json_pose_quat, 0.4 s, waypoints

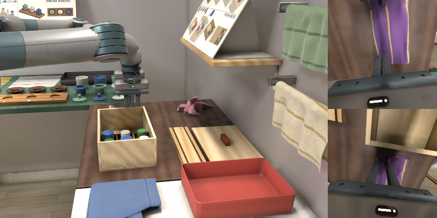R 590 126 13, 0 0 -100, -100 0 0, 29. L 597 288 14, 0 0 -100, -100 1 0, 2. Base. Camera 476 -1122 532, 18 92 -35, 98 -19 0
{"right": {"position": [0.590, 0.126, 0.013], "rotation": [0.000, 0.708, -0.707, -0.002], "gripper": 0.029}, "left": {"position": [0.597, 0.288, 0.014], "rotation": [0.001, -0.705, 0.709, -0.001], "gripper": 0.002}, "base": [0.000, 0.000, 0.000]}

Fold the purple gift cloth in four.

{"right": {"position": [0.584, 0.126, 0.010], "rotation": [0.002, 0.708, -0.706, -0.002], "gripper": 0.023}, "left": {"position": [0.596, 0.288, 0.010], "gripper": 0.004}}
